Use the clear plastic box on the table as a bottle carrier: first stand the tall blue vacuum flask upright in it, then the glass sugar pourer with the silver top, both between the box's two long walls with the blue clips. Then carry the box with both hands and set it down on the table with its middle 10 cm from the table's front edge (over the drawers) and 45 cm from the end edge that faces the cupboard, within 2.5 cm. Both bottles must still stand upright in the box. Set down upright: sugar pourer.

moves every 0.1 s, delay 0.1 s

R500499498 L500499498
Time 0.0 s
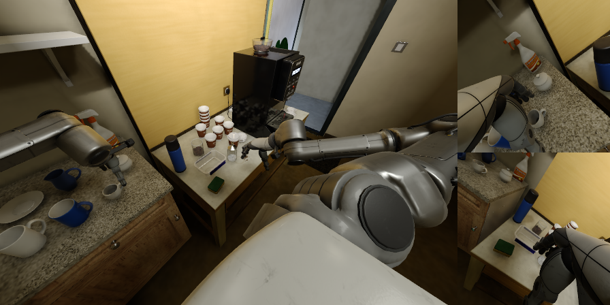C545 R531629364500600500425500567104t509490633i525612635m507613635r489613631e628555311 L398616339500600500575500434104t509510633i525388635m506387635r489387631e377549245

R497500501500501502500t501503501i500497501m500496500r500496500e498507504
R492501504499503504500t501505501i500495501m500495500r500495500e498519503
R485502509497505507500i500496500m500495500r500495500e495528507
R478504514496507510500t501504500i500497500m500495500r500495500
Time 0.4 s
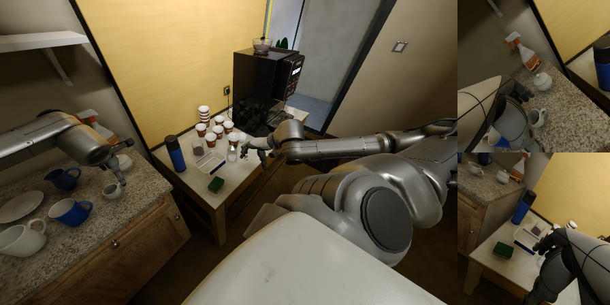C545 R528630366496600498427498569098t509494634i525608636m507609635r489609631e627559312 L398616339500600500575500434104t509510633i525388635m506387635r489387631e377549245

R472506518495509512500t501503500i500497500
R469506520495510514500t500504501m500498500
R469507520495510515500t500515501i500491501m500496500
R469507520495511515500t500500499i500499499m500499500
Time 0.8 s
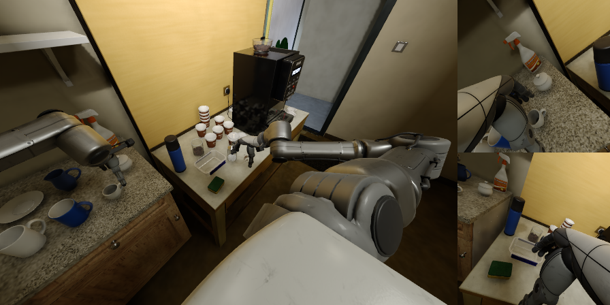C545 R515633374476597492438491578089t510499635i525604636m506605635r489605631e623573318 L398616339500600500575500434104t509510633i525388635m506387635r489387631e377549245

R468507520496511516500t499505500i500498500m500497500
R468507519496511516500t499492499i500504499m500501500
R468507519495510515500
R468508520495510515500m500502500
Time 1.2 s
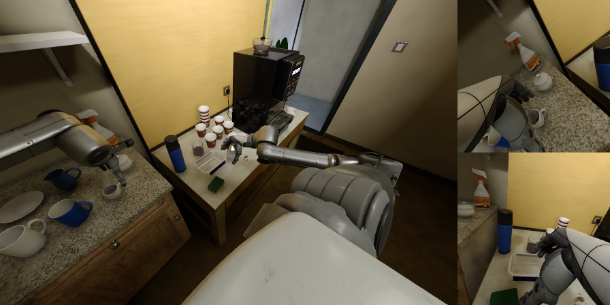C545 R500636383454588490454486588085t510501635i525603636m506603635r489605631e613595320 L398616339500600500575500434104t509510633i525388635m506387635r489387631e377549245

R468508520495511515500
R468508519495512515500
R468508519495511515500
R468509519495511515500
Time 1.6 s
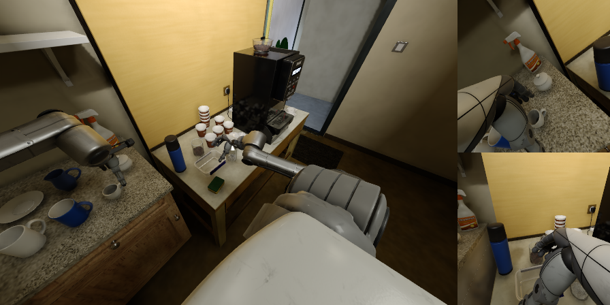C545 R485639393434575492472486595090t510498634i525604635m506604635r489605631e598616320 L398616339500600500575500434104t509510633i525388635m506387635r489387631e377549245

R468509519495511515500
R468509519496511515500
R468509519495512515500
R467510518495512515500
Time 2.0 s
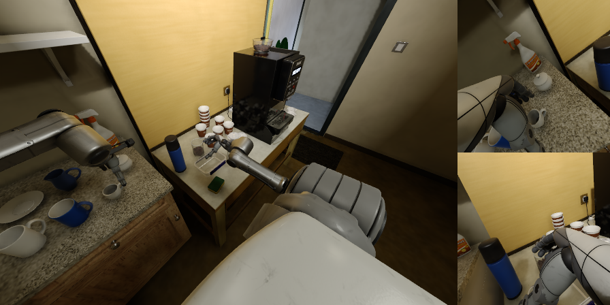C545 R470643402418558498490490599090t510498634i525604635m506604635r489605631e578633317 L398616339500600500575500434104t509510633i525388635m506387635r489387631e377549245

R466511518495511515500
R464512519495511514500
R463514516496510511500
R464517511497507507500
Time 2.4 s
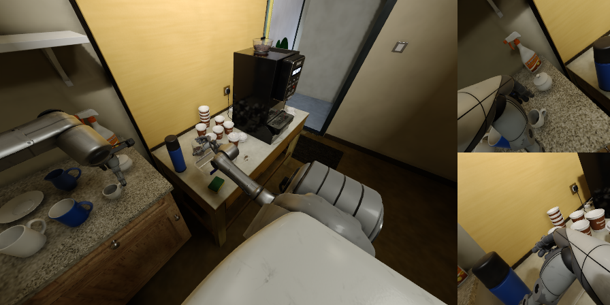C545 R453647411408539507506498600090t510498634i525604635m506604635r489605631e552644312 L398616339500600500575500434104t509510633i525388635m506387635r489387631e377549245

R470516506499504504500
R479512502
R489507500
R497502499500501500500
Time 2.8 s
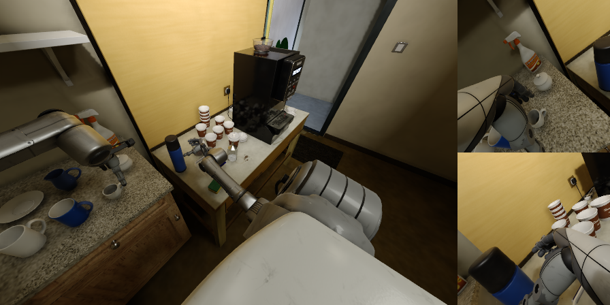C545 R442653414407534510510500599090t510498634i525604635m506604635r489605631e535646310 L399616339500600500575500434104t509510633i525388635m506387635r489387631e378549245

hold
hold
hold
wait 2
R501498498
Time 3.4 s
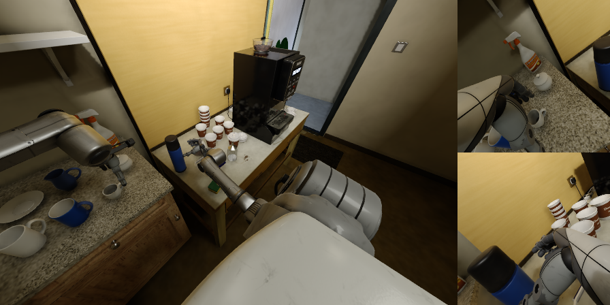C545 R441654414407534510511500599090t510498634i525604635m506604635r489605631e533646309 L399616339500600500575500434104t509510633i525388635m506387635r489387631e377549245

R501497498
hold
hold
R499499499
R493501499
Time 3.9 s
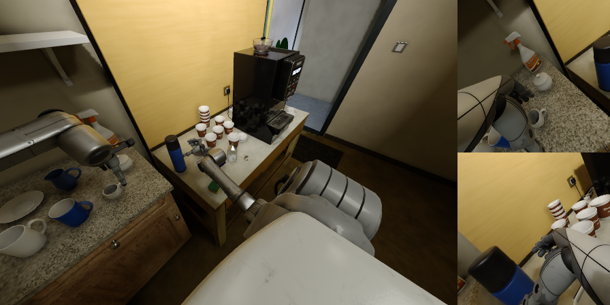C545 R441653414407534510511500599090t510498634i525604635m506604635r489605631e533646309 L399616339500600500575500434104t509510633i525388635m506387635r489387631e377549245

R486503499
R478506499
R471507500
R470509501
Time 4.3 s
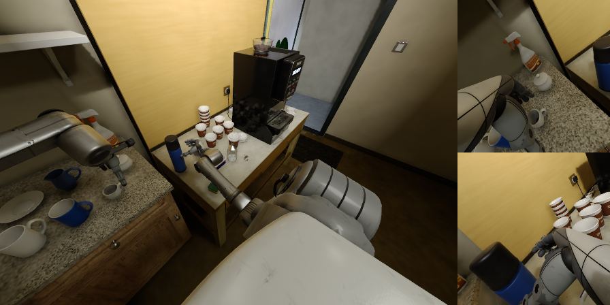C545 R435655414407534510511500599090t510498634i525604635m506604635r489605631e527645310 L398616339500600500575500434104t509510633i525388635m506387635r489387631e377549245

R472508501
R479506500
R485504500
R492501500
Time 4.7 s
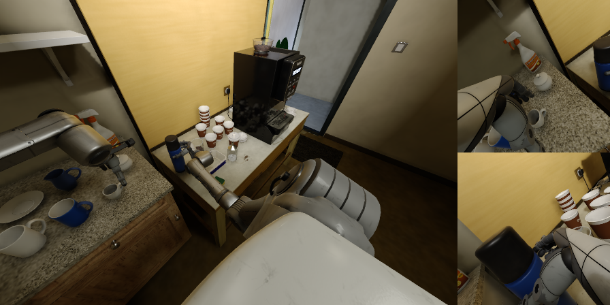C545 R424659415407534510511500599090t510498634i525604635m506604635r489605631e516643311 L399616339500600500575500434104t509510633i525388635m506387635r489387631e378549245

hold
hold
hold
Rt500502500i500496500m500496500r500497500
Rt501505500i500492500m500493500r500493500
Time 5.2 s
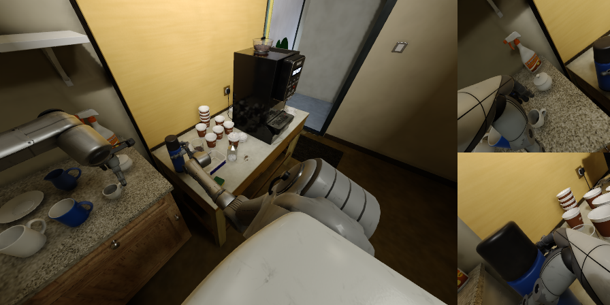C545 R422660416407534510511500599090t510498634i525604635m506604635r489605631e513642311 L399616339500600500575500434104t509510633i525388635m506387635r489387631e378549245

Rt501508500i500490500m500490500r500490500
Rt502510500i500490500m500490500r500489500
Rt500498500i500490500m500489500r500489500
Rt499495500i500494500m500489500r500489500
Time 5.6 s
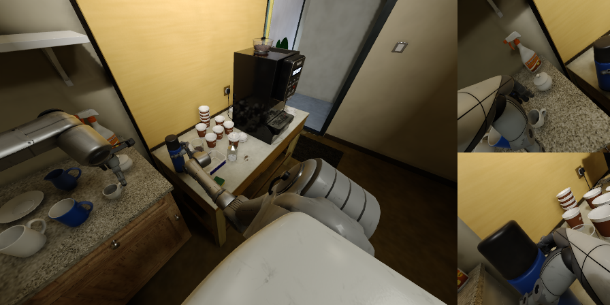C545 R422660416407534510511500599072t511505634i525593635m506594635r489594631e513642311 L399616339500600500575500434104t509510633i525388635m506387635r489387631e378549245

Ri500501500m500495500r500495500
Rt500506500i500498500m500500499r499500500
R500499498t501523500i499490499m500499499r500499500
Rt502534498i499482498m500493499r500497500
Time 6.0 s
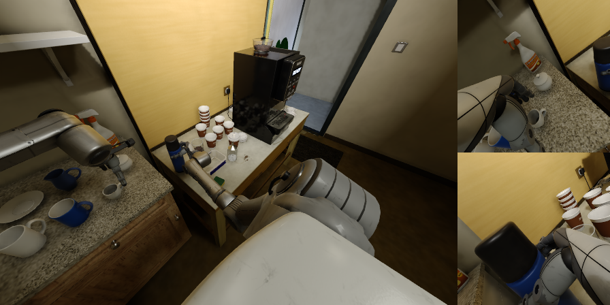C545 R422660416407534510511500599071t510501634i525589635m506587635r489587631e513642311 L399616339500600500575500434104t509510633i525388635m506387635r489387631e378549245

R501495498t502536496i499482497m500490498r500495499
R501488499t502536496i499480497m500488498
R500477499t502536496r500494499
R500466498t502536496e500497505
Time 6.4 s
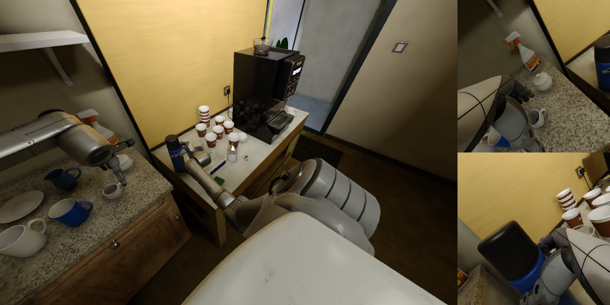C545 R422659415407534510511500599066t511505634i525586635m507587635r488588631e514642310 L399616339500600500575500434104t509510633i525388635m506387635r489387631e378549245

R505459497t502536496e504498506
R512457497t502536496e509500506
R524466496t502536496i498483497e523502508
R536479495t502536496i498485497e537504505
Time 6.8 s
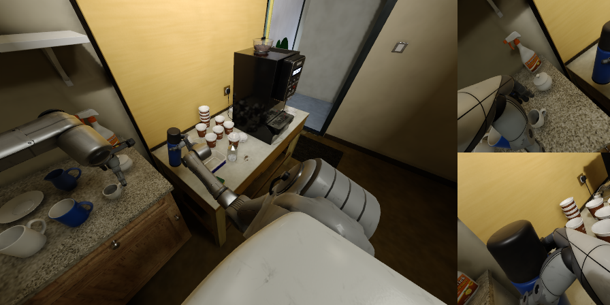C545 R424643415407534511511500599064t511505634i525583635m507587635r488587631e516643311 L399616339500600500575500434104t509510633i525388635m506387635r489387631e378549245

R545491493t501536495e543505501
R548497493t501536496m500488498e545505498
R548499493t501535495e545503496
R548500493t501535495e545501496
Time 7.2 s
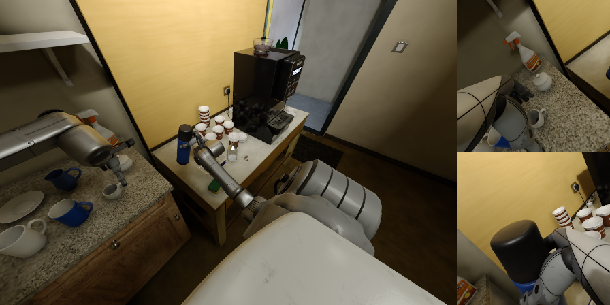C545 R442639413407534511512500599064t511505634i524583635m506587635r488587631e534645311 L399616339500600500575500434104t509510633i525388635m506387635r489387631e377549245

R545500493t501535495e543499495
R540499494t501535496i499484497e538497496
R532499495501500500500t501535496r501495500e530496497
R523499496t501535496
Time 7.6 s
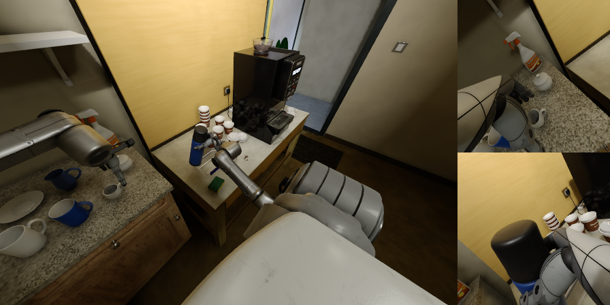C545 R461639411407534511512500599064t511505634i525583635m506587635r488587631e552645308 L398616339500600500575500434104t509510633i525388635m506387635r489387631e377549245

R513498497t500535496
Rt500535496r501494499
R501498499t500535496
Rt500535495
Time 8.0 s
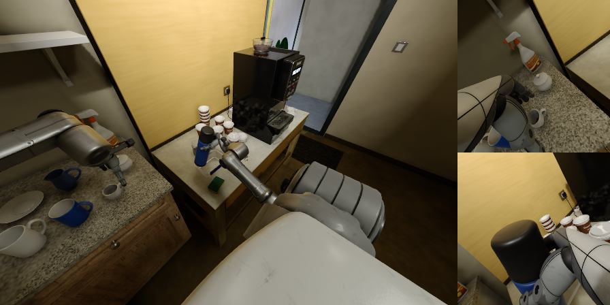C545 R467639410407534511512499599064t511505634i525583635m506587635r489587631e558645306 L398616339500600500575500434104t509510633i525388635m506387635r489387631e377549245

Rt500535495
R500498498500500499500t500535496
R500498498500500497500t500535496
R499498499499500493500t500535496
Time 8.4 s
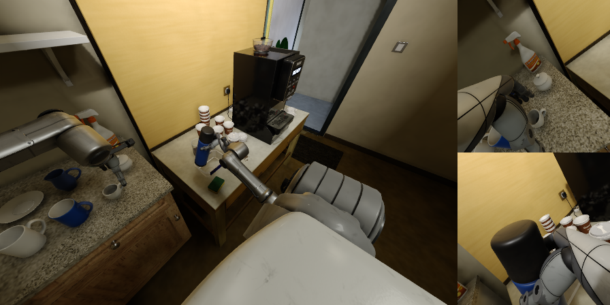C545 R468640410407535511512499599064t511505634i525583635m506587635r489587631e559644307 L398616339500600500575500434104t509510633i525388635m506387635r489387631e377549245

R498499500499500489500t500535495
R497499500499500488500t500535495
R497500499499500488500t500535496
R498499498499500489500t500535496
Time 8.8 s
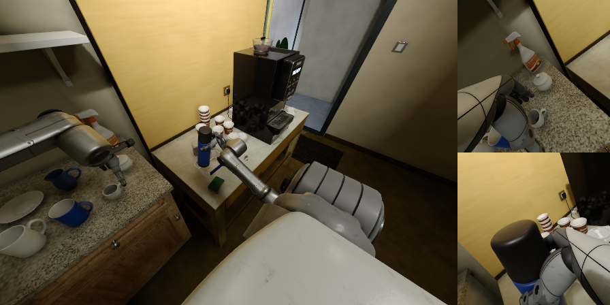C545 R467641411413548511512499599064t511505634i525583635m507587635r489587631e558643310 L398616339500600500575500434104t509510633i525388635m506387635r489387631e377549245

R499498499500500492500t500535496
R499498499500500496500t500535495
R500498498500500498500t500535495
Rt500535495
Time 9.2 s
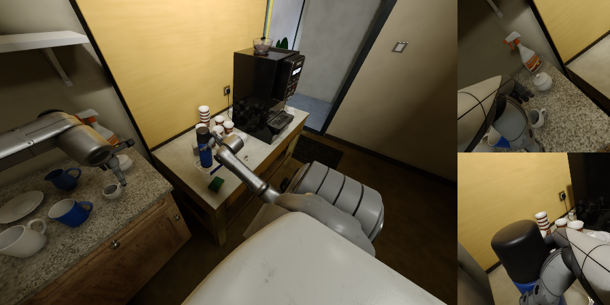C545 R467642411419558510512499599064t511505634i525583635m507587635r489587631e557642314 L398616339500600500575500434104t509510633i525388635m506387635r489387631e377549245

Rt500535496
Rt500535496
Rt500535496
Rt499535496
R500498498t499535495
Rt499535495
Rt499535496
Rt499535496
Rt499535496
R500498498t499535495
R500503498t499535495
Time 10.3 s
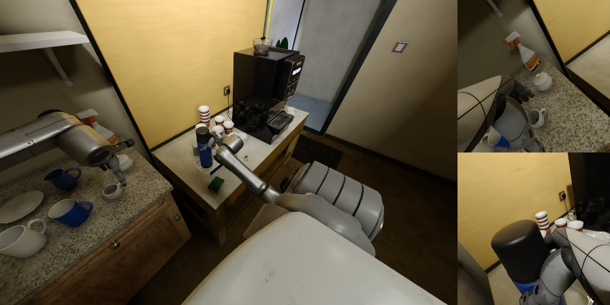C545 R466642411420558510512498599064t511505634i525583635m507587635r489587631e557642314 L398616339500600500575500434104t509510633i525388635m506387635r489387631e377549245

R500510498t499535495
R501518498t499535496
R501522498t499535496
R501522498t499535496
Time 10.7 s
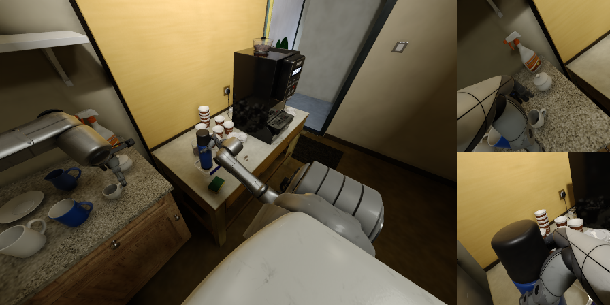C545 R466647410420559510512499599064t511505634i525583635m507587635r489587631e556643312 L398616339500600500575500434104t509510633i525388635m506387635r489387631e377549245

R501519498t499535495
R501514499t499535495
R500508499t499535495
R500505498t499535496
